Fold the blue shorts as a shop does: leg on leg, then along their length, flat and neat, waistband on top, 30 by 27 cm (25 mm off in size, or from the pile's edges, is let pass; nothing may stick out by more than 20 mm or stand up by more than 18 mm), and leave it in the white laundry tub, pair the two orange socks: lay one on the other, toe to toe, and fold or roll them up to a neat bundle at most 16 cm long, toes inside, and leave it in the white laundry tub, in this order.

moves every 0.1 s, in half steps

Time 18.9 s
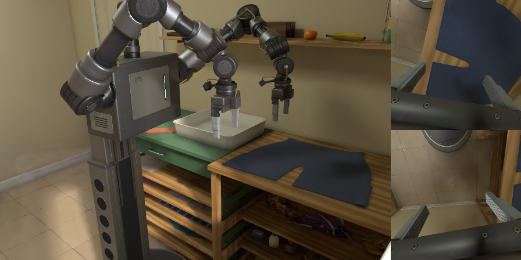C519 R521596517500600500557500582110e466492498 L586611597500600500557500582110e559512646

B500500437
L500500504 B500500443
B500500453
B500500462
R501500503 L501498503 B500500474
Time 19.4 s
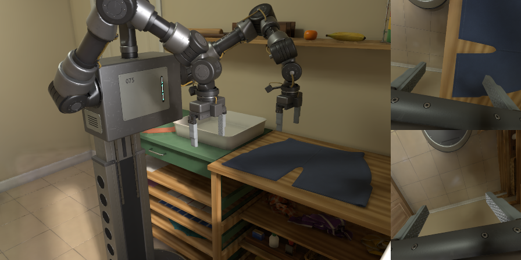C519 R505596498500600500573500568110e448492493 L585611564500600500573500568110e569513619

B500500485
R504498505 L501500506 B502500495
R502498504 B511500500
B525500501
B539500501
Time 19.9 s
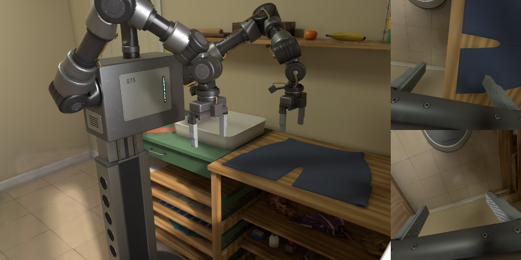C519 R506595495500600499574500567110e450492489 L587610559500600499574500567110e573513612

B549500501
B556500500
B559500500
B557500500
B551500499
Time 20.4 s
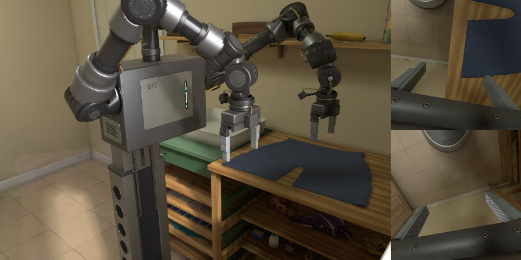C519 R529596470500600500574500567110e469492466 L610611533500600500574500567110e593513590

B541500499
B529500500
B514500500
B504500504
B503500512
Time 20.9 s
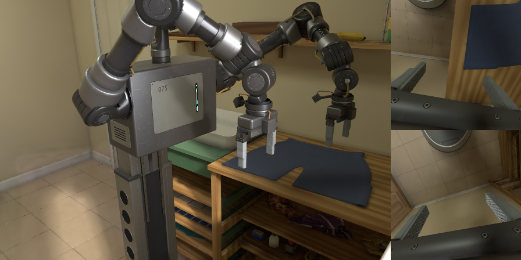C519 R536596462500600500574500567110e478492457 L617611527500600500574500567110e602513580

B507500524
R506502499 L503502499 B510500536
L508506498 B514500547
B517501556
B519501565
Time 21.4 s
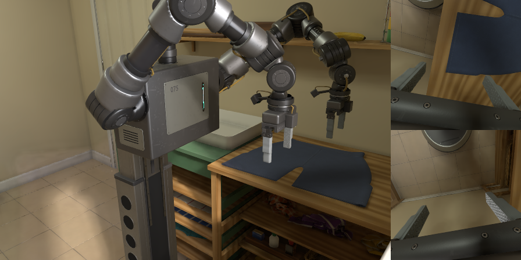C519 R555596471500600500562500579110e496492456 L624611548500600500562500579110e600513596

R499498506 L497498505 B520501571
B521501574
B522501577
B523502579
B522502577
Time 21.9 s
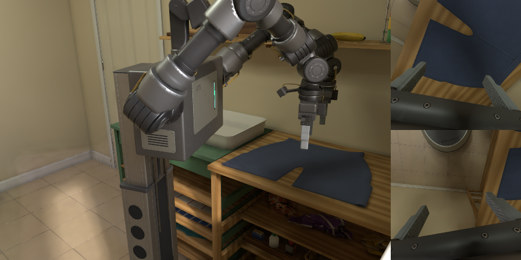C519 R582596494500600500537500593110e529492462 L626611587500600500537500593110e590513626

B522502574
B520501568
B518501562
B516501555
B513501546
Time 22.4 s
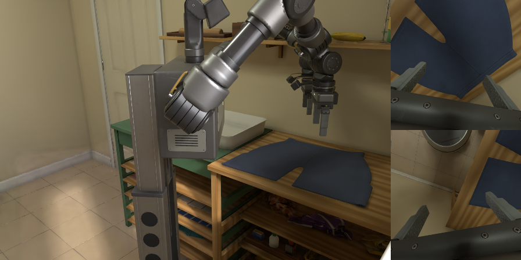C519 R598596518500600500514500599110e556492475 L619611619500600500514500599110e574513649

R499500497 B510501535
L499498497 B507500523
R498498496 B504500511
R497498493 L501498494
L500498496
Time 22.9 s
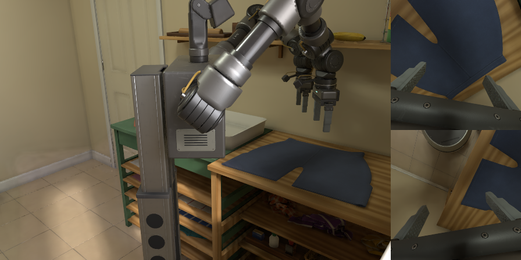C519 R602596524500600500508500600110e564492480 L617611626500600500508500600110e568513655

hold
hold
R501500503
hold
hold
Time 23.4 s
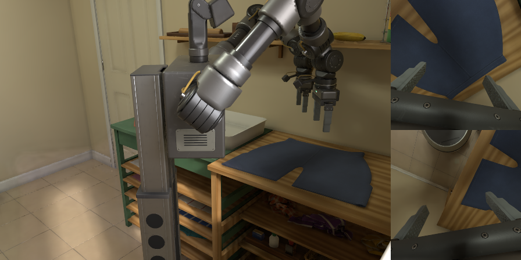C519 R602596524500600500508500600110e564492480 L617611626500600500508500600110e568512655

hold
hold
hold
hold
R500504500 L500504500
R500514500e500514500 L500512500e500514500
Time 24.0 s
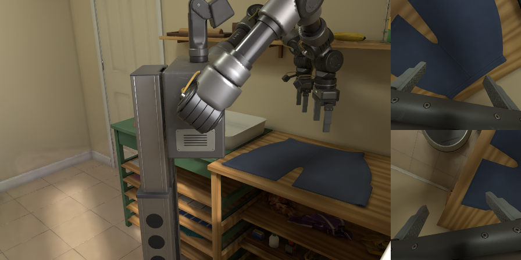C519 R602596524500600500508500600110e564492480 L617611626500600500508500600110e568513655

R498526499e500528500 L498526499e500528500
R500540500e500540500 L500540500e500540500
R500550500e504546500 L500552500e503546499
R500554500e504548500 L500554500e504548500
R500548500e502546501 L500548500e502546501
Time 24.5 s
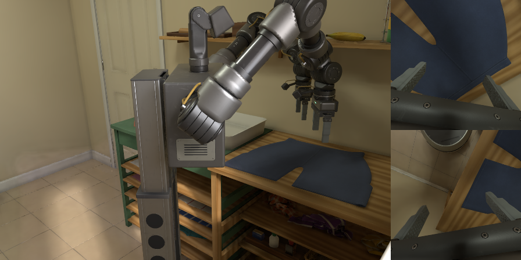C519 R602606524500600500508500600110e565502480 L617621626500600500508500600110e569522655

R501544498e500544500 L500544500e500546500
R498542499e500544500 L498542499e500544500
R498544499e500544500 L498544499e500544500
R500544500e500544500 L500544500e500544500
R500544500e500544500 L500544500e500544500
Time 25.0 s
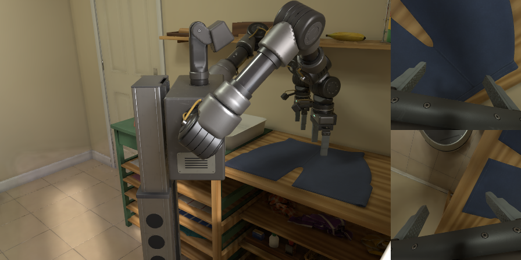C519 R602618524500600500508500600110e565513481 L617632626500600500508500600110e569533655

R500542500e500544500 L500542500e500544500
R500542500e498542499 L500540500e498542499
R500544500e500544500 L500542500e500544500
R500544500e500544500 L500542500e500544500
R500542500e498544499 L498542499e500544500
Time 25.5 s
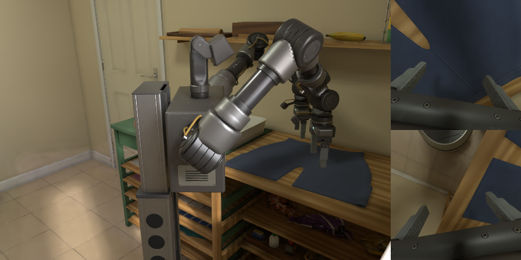C519 R602629524500600500508500600110e565524481 L617643626500600500508500600110e569544655

R500534500e494540499 L500536500e496540500
R498522499e492530497 L500524500e496530500
hold
L499500497
hold
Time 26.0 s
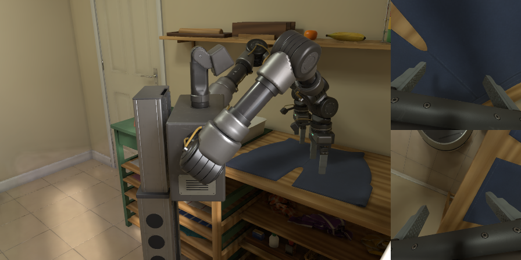C519 R602633524500600500508500600110e563529480 L617648626500600500508500600110e568550655

hold
hold
hold
L499500502
L503498507499502497500
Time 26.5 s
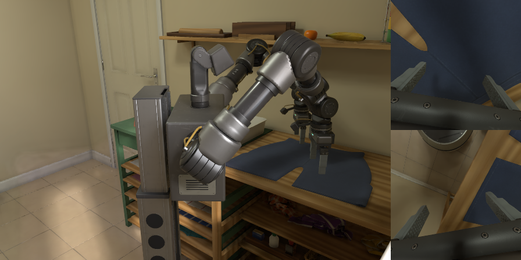C519 R602633524500600500508500600110e564529480 L617648626500600500508500600110e568550655

L507494516499506494500
L509488527498510492500
L510484537499514487500
R500500500 L512482545499518483500e460496529
L515480554500522481500
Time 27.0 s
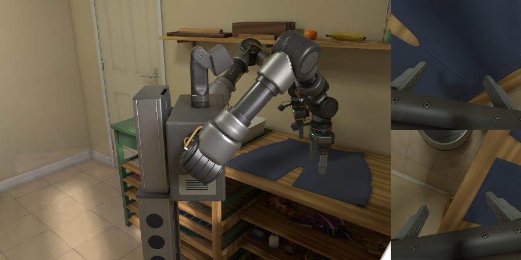C519 R602634524500600500508500600110e564530480 L619645634510599498519500598110e562550660

L516478562502524478500
L516478569503528473500e437510548
L513480574504532472500e430514551
L512482578506536471500e428524554
L512486576510538469500e428534554
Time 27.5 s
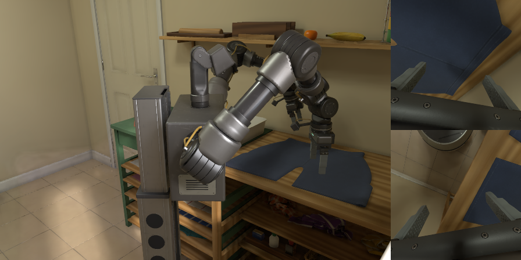C519 R602633524500600500508500600110e564530480 L623640652532595495544490589110e547553672

L511492573514538466500e427544553
L511498568517540466500e428554552
L512506564520542465500e434566549
L514512553522544464500e438578546
L518520542526544467500e448586541
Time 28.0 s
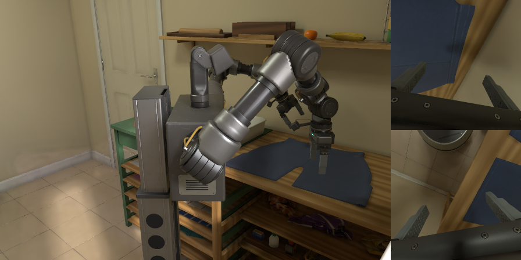C519 R602634524500600500508500600110e564530480 L626641668556583492565462566110e530567685

L525526528530544467500e462594535
L532530513533544466500e473598528
L538532496536544466500e485604521
L545532481537542467500e499604513
L552528466539542468500
